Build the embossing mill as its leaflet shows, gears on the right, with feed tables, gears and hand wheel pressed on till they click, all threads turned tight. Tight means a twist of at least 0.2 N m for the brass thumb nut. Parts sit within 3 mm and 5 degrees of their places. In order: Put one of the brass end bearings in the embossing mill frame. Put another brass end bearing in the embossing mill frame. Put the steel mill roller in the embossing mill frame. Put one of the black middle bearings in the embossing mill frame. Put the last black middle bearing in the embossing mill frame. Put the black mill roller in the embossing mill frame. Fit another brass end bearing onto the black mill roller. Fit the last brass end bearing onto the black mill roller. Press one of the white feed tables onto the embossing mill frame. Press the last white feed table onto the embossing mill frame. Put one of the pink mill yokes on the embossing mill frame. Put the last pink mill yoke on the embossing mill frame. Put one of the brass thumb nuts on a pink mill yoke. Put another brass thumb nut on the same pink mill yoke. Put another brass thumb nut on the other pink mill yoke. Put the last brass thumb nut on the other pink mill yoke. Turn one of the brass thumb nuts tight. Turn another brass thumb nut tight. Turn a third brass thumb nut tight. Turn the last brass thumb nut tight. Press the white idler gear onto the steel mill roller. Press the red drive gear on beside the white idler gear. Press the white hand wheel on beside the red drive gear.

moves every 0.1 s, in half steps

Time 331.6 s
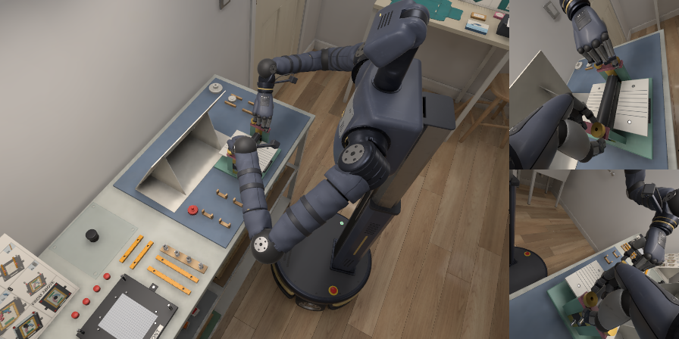C555 R526763486500600497492497400017t515524624i515570625m506543574r490540566l478540559e589733553 L504763447500600503519503402017t515475624i515431625m506457574r490460566l478461560e522727344

R502500499498500501500
hold
hold
hold
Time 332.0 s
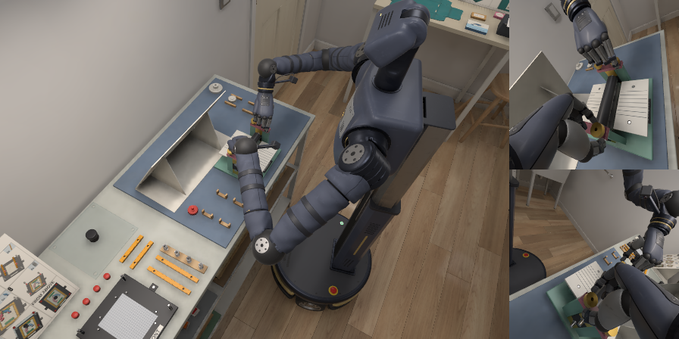C555 R526763486500600497492497400017t515524624i515570625m506543574r490540566l478540559e590733553 L504763447499600503519503402017t515475624i515431625m506457574r490460566l478461560e523727344

Rt500505500i500497500 Lt500496500i500504500
Ri500496500 Lt500495500i500505500
Rt500505500i500496500 Lt500495500i500505500
Rt500505500i500496500 Lt500496500i500500499
R500500500t499500500i500496500 Lt501488496i502513496m500500499r500500499l501500499
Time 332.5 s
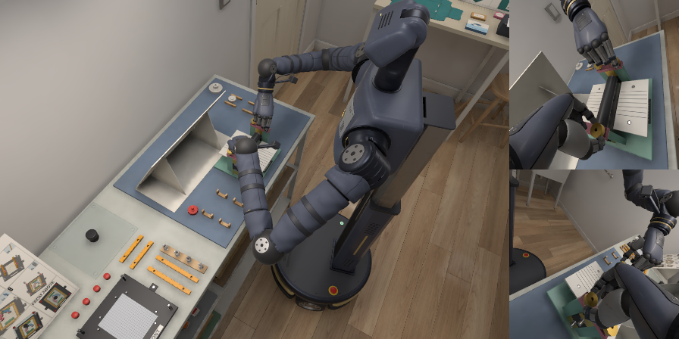C555 R527763486500600497492497400011t515529625i515566626m506543574r490540566l478540559e590733553 L505763447499600503519503402012t515471625i515433625m506457574r490460566l478461560e523727344

Rt501512497i502488497m500500499r500500498 Lt503475491i505526491m500500497r500500497l501500497
Rt502525490i504476490m500500497r500500497l501500498 Lt504466484i506535484
Rt504536484i506467484 Lt504467485i505534484m500500497r500500497l501500497
Rm500500497r500500497l501500497 Lm500500497r500500497l501500497
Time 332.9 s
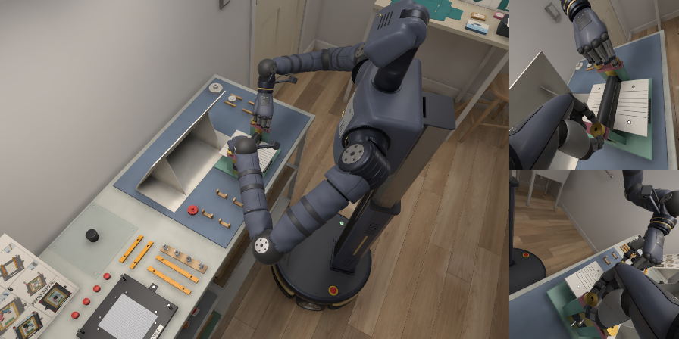C555 R526763486500600497492497400008t516531624i515564625m506543572r490540564l479540557e590733553 L505763447499600503519503402008t514469624i517435625m506456571r490460563l479461556e523727344

Ri506467484m500500497r500500497 Lt505467485m500500497r500500497
Rm500500497r500500497l500500498 Lm500500497r500500497l500500498
Rm500500497r500500497l500500498 Lm500500497r500500497l500500498
hold
Rm500500497r500500497l500501498 Lt506467485m500500497r500499498l500499498
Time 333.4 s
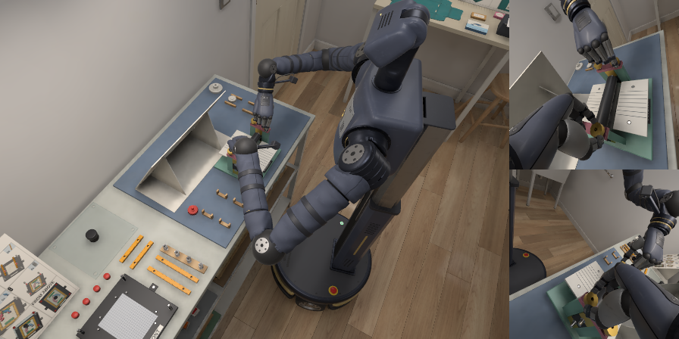C555 R527763486500600497492497400008t515531624i515564625m506543568r490540560l479540554e590733553 L505763447499600503519503402008t514469624i516435625m506456566r490460559l479461553e523727344

hold
Rm500500497r500501498l500501498
Lt507467485m500499498r499499499l500499499
L500500500500502500500
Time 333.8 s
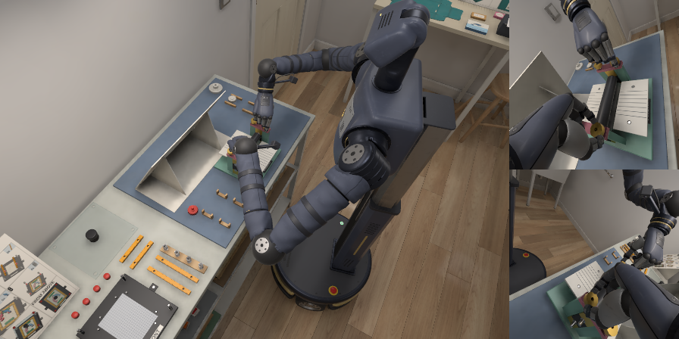C555 R527763486500600497492497400008t515531624i515564625m506543564r491541557l478541552e590733553 L505763447499600503518503402009t515469624i516435625m506456563r490459557l479459552e523727344

R500500500500506500500m500501499r499501499l500501499 L500500500502508499500
R500500500500514500500 L500498500502512499500r500499499l500499499
R500498500500518500500 L500498500500514500500
R500498500498518501500m500501499r500502499 L501500502500516500500
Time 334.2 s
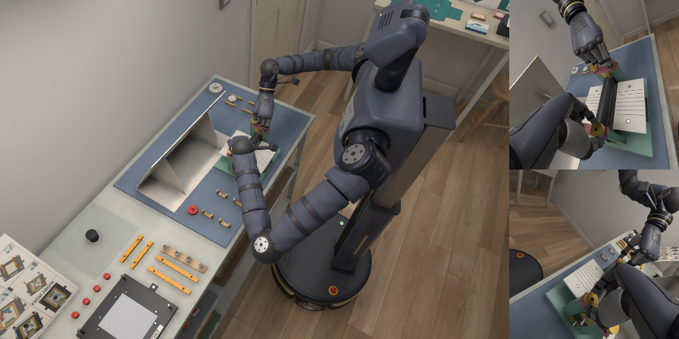C555 R527763486500600497483497402008t514531624i515564625m506544563r490542556l478542551e592733554 L504763447500600503509503400009t516469624i516435625m506455563r490458556l478458551e522726344

R500500500498516501500 L501500502500518500500
R500500500500516500500 L503498501500518500500
R498498501500518500500 L503498501500516500500
R498498501500518500500t508535484i506468485 L503500501500516500500
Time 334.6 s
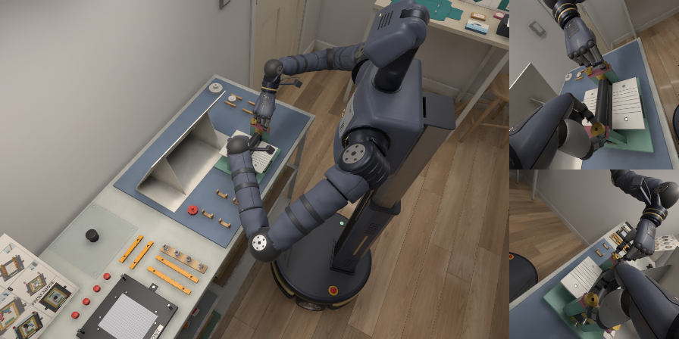C555 R527763486499600497471496404008t512531624i516564625m506545562r490543556l478542551e595733555 L504763447500600503497503400009t518469624i515436625m506455563r490458556l478458551e521725345

R498498501500518500500 L503500501500518500500
R498498501501518502500e514508497 L503498501502518499500
R498500501501518502500 L503500501502516499500t500468485r500499499
R498498501500518500500 L504500500500516500500
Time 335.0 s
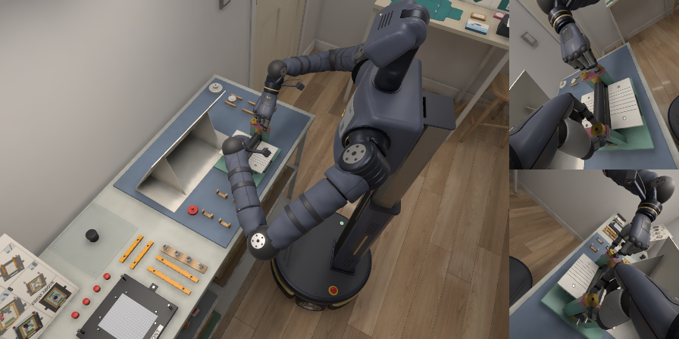C555 R527763486499600497459497409008t510531624i517564625m506545562r490543556l478542551e598734554 L504763447500600504484504401008t520469624i515436625m506455563r490457556l478458551e520724346

R498498501500518500500t512535484 L504500500499518498500
R496498502500518500500 L503500501499518498500
R498498501501518502500 L503498501500518500500
R498500501501518502500 L502498499500518500500
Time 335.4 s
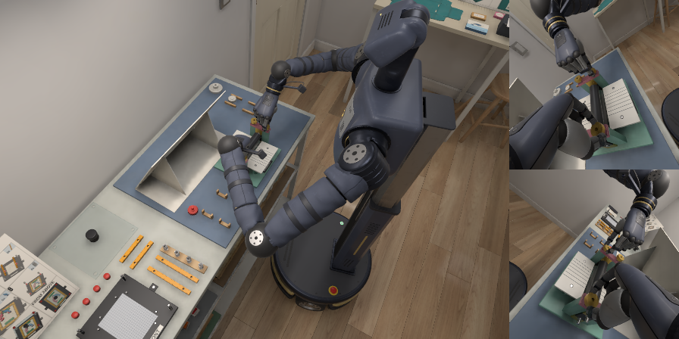C555 R527763486498600497449497414008t510531624i517563625m506545562r490543556l478542551e600734554 L504763447501600504472504404008t520468624i515436625m506455563r490457556l478458550e518724348

R498500501500518500500t514535483 L503500501500518500500t497468486
R498498501500518500500 L503500501500518500500
R498498501500520500500 L504498498500518500500
R499498503500520500500 L502500499499518498500
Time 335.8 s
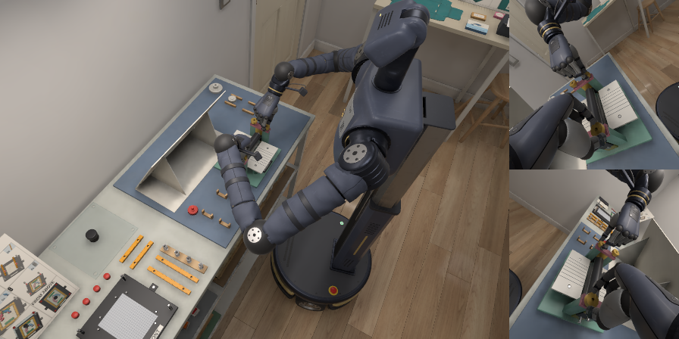C555 R527763486499600497438497422008t510531624i517563625m506545562r490543556l478542551e602735554 L504763447501600504460504408008t520468624i515436625m506455563r490457556l478458550e517724350

R499498503501518502500t515535483 L502500499497518499500
R498498501501518502500 L502498499498518501500
R499498503500520500500 L502500499500518500500t496469485
R499498503500520500500t516536483 L502500499500518500500
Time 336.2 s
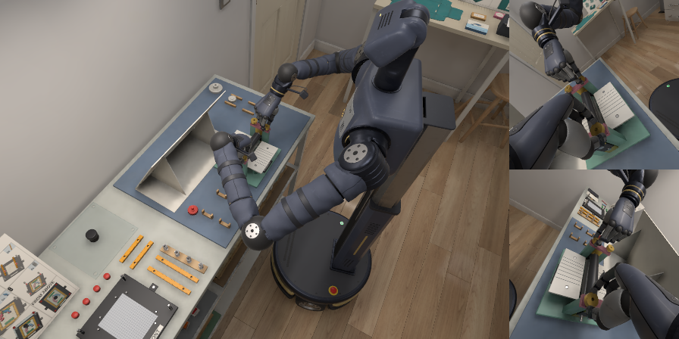C555 R527763486498600497429496430008t510531624i517564625m506545562r490543556l478542551e604736553 L504763447502600503449504414008t520468624i515436625m506455563r490457556l478458550e516723353

R498498501500518500500 L502500499500518500500
R498498501500518500500 L502500499500518500500t495469486i507534484
R499498503500520500500 L502498499500518500500
R499498503501518502500t518536482 L502498499500516500500
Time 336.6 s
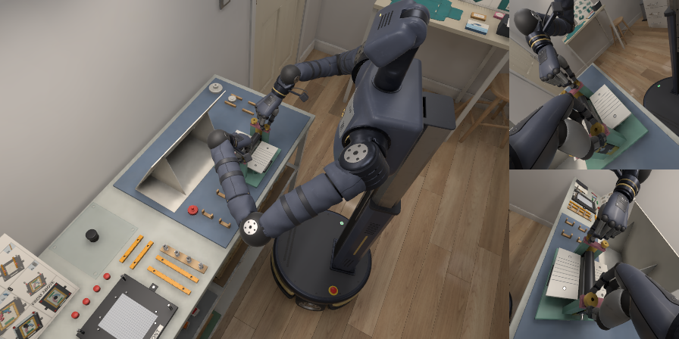C555 R527763486497600497421496439008t510531624i517564625m506545562r490543556l478542551e605738552 L504763447502600503439504421008t520468624i515436625m506455563r490457556l478458550e514723355

R498498501503512501500 L502500499500510500500
Lt494469486
R500498500500504500500
hold
Rt518537482i504469485 L500498500500502500500t493469485
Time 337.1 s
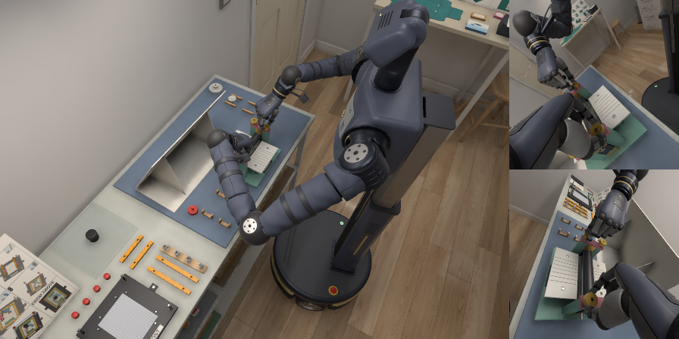C555 R527763486497600498419496441009t512531624i517564625m506545562r490543556l478542551e605738551 L504763447502600503437504422008t520468624i515436625m506455563r490457556l478458550e514723356

R500500500500508500500 L500498500500510500500
R500500500500514500500 L501498502500516500500
R500498500500516500500 L499500503500520500500
R500500500500516500500 L499500503500520500500t492469485i506534483
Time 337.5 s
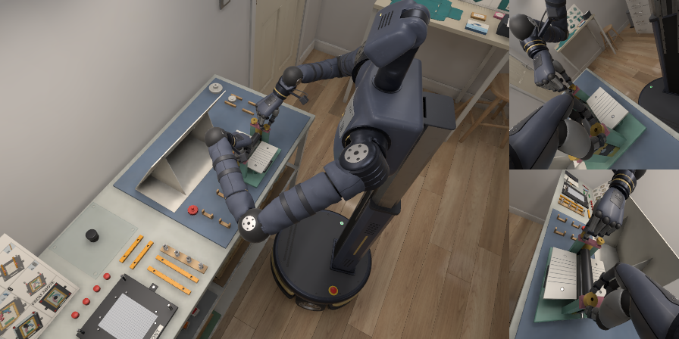C555 R527763486497600498416496447009t512531624i517564625m506545562r490543556l478542551e606740551 L504763447503600503430504428008t520469624i515436625m506455563r490457556l478458550e513723359

R500500500500516500500 L499498503500520500500
R500498500500516500500 L499498503500520500500e488488518
R500500500500512500500
hold
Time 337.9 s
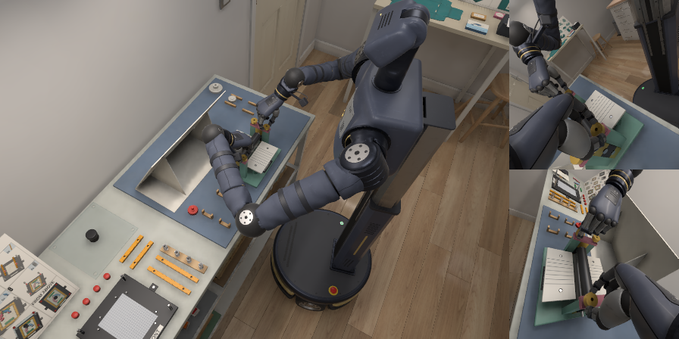C555 R527763486497600498411496454009t511530624i517564625m506545562r490543556l478542551e606741549 L504763447503600503423504437008t520469624i516436625m506455563r490457556l478458550e511721361

hold
L500500500500510500500
L499500503500518500500t491468485
L499500503498522501500
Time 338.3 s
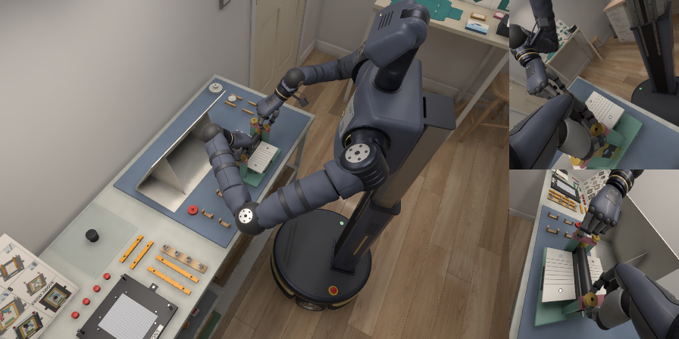C555 R527763486497600498411496454009t511531624i517564625m506545562r490543556l478542551e606741549 L504763447503600503420504440008t520469624i516436625m506455563r490457556l478458550e511721363

L499500503498522501500
L501500502500520500500
L501500502500520500500
Lt490468485i506535483
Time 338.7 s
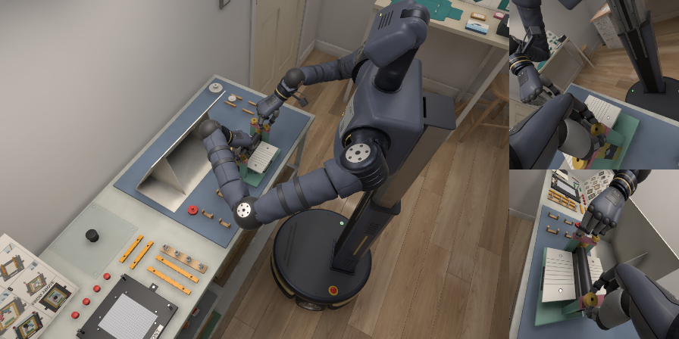C555 R527763486497600498411496454009t511530624i517564625m506545562r490543556l478542551e606741549 L504763447504600502412504453009t520469624i516435625m506455563r490457556l478458550e509720367

hold
hold
L498500501500512500500
L499500503500520500500t488468485i506535482
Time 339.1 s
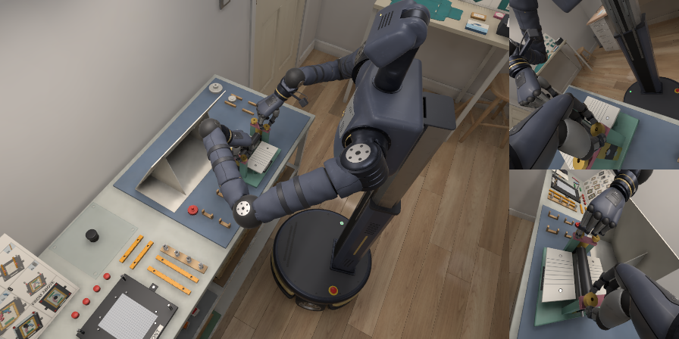C555 R527763486497600498411496454009t511531624i517564625m506545562r490543556l478542551e606741549 L504763447504600501410504456008t520469624i515435625m506455563r490457556l478458550e509720368

L499500503501524502500
L500500500501522502500
L500500500500516500500
hold
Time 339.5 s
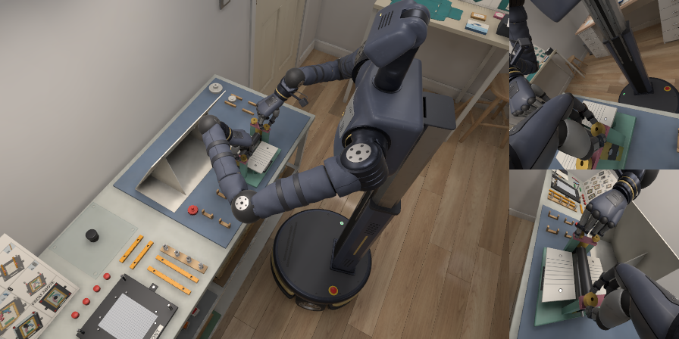C555 R527763486497600498411496454009t511531624i517564625m506545562r490543556l478542551e606741549 L504763447503600501405504468009t519469624i515435625m506455563r490457556l478458550e508720371

hold
Rt515529488i503475489 Lt495476490i505528488
Rt506510498i500491498 Lt496491498i502510498
Rt499499500i497501500 Lt500501500i501499500
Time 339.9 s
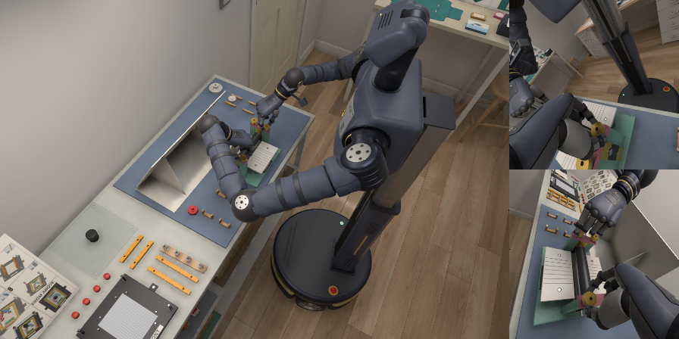C555 R526763487496600498411496455009t513530624i524563625m506545562r490543556l478542551e606741549 L504763448504600501405504469009t521469624i515435625m506455563r490457556l478458550e508719371

Rt498498500i494503500 Lt499502500i501498500
R502500499t500497500i498503500 Lt498503500i500497500
Rt501496500i499504500 Lt498503500i500497500
Rt503494500i498505500m500499505r500498504l501498502 Lt499503500
